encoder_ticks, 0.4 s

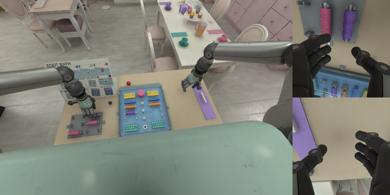R joints 91 53 -122 91 -58 0 38, 513 -376 120, 0 1 -100, 0 100 1, 53, tips 0 -36 145, 23 34 147, 0 34 147, -23 34 147. L joints 86 51 -119 101 -65 0 -42, 417 316 100, -19 -1 -98, 98 0 -19, 37, tips 0 28 145, 23 -27 147, 0 -27 147, -23 -27 147. Torso joints 855. Base. Camera 119 -8 782, 46 -6 -88, -12 -99 0
3087,2655,656,3085,1385,2052,2476,53,0,-36,145,23,34,147,0,34,147,-23,34,147,3021,2634,695,3197,1304,2046,1575,37,0,28,145,23,-27,147,0,-27,147,-23,-27,147,855,0,0,2048

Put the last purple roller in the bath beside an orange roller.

3086,2655,655,3085,1385,2051,2476,52,0,-36,145,23,34,147,0,34,147,-23,33,147,2980,2619,681,3105,1325,2070,1507,37,0,28,144,23,-27,146,0,-27,146,-23,-27,146,855,0,0,2048
